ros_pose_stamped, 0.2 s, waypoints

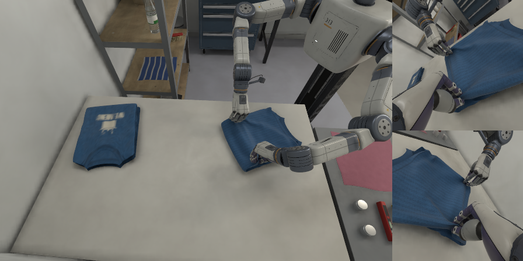R 629 34 864, 16 -6 -99, 33 94 0, 0, tips 16 42 125, 22 56 127, 2 52 127, -12 48 122, -28 49 109. L 673 258 865, 17 -1 -99, 5 100 0, 0, tips 14 -37 125, 22 -51 126, 2 -51 127, -12 -47 122, -28 -49 109. Base. Camera 1064 439 1641, -24 -48 -84, -88 48 -2
right_pose: {position: {x: 0.6287, y: 0.0341, z: 0.8644}, orientation: {x: 0.168, y: 0.982, z: -0.015, w: 0.085}}
right_gripper: {position: 0.0000}
right_thumb: {thumb_x: 0.0160, thumb_y: 0.0419, thumb_z: 0.1250}
right_index: {index_x: 0.0219, index_y: 0.0565, index_z: 0.1266}
right_middle: {middle_x: 0.0020, middle_y: 0.0521, middle_z: 0.1272}
right_ring: {ring_x: -0.0125, ring_y: 0.0476, ring_z: 0.1220}
right_little: {little_x: -0.0279, little_y: 0.0489, little_z: 0.1091}
left_pose: {position: {x: 0.6731, y: 0.2585, z: 0.8649}, orientation: {x: 0.025, y: 0.996, z: -0.005, w: 0.086}}
left_gripper: {position: 0.0000}
left_thumb: {thumb_x: 0.0143, thumb_y: -0.0365, thumb_z: 0.1253}
left_index: {index_x: 0.0215, index_y: -0.0515, index_z: 0.1260}
left_middle: {middle_x: 0.0018, middle_y: -0.0514, middle_z: 0.1273}
left_ring: {ring_x: -0.0124, ring_y: -0.0473, ring_z: 0.1217}
left_little: {little_x: -0.0280, little_y: -0.0490, little_z: 0.1088}
base: {forward: 0.0000, left: 0.0000, turn_left: 0.000}

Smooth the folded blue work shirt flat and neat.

right_pose: {position: {x: 0.6347, y: 0.0333, z: 0.8624}, orientation: {x: 0.168, y: 0.982, z: -0.015, w: 0.085}}
right_thumb: {thumb_x: 0.0206, thumb_y: 0.0831, thumb_z: 0.1006}
right_index: {index_x: 0.0192, index_y: 0.0321, index_z: 0.1148}
right_middle: {middle_x: 0.0052, middle_y: 0.0367, middle_z: 0.1190}
right_ring: {ring_x: -0.0125, ring_y: 0.0473, ring_z: 0.1219}
right_little: {little_x: -0.0278, little_y: 0.0488, little_z: 0.1091}
left_pose: {position: {x: 0.6801, y: 0.2573, z: 0.8629}, orientation: {x: 0.025, y: 0.996, z: -0.003, w: 0.086}}
left_thumb: {thumb_x: 0.0203, thumb_y: -0.0805, thumb_z: 0.1013}
left_index: {index_x: 0.0181, index_y: -0.0259, index_z: 0.1131}
left_middle: {middle_x: 0.0058, middle_y: -0.0350, middle_z: 0.1183}
left_ring: {ring_x: -0.0123, ring_y: -0.0478, ring_z: 0.1219}
left_little: {little_x: -0.0279, little_y: -0.0489, little_z: 0.1087}
